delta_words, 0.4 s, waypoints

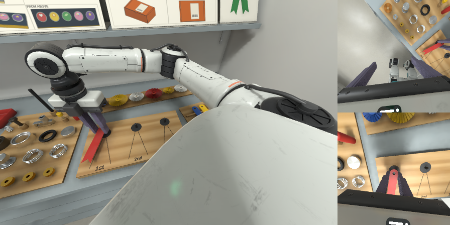R -263 358 256, 0 100 0, 100 0 0, 29. L -367 168 -43, 0 100 0, 35 0 94, 128. Base. Head -52 46. Camera 415, 0 72 70, 100 0 0

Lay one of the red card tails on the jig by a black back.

R down 2 tipaway 0 close 5 L right 0 B500500500 E500500
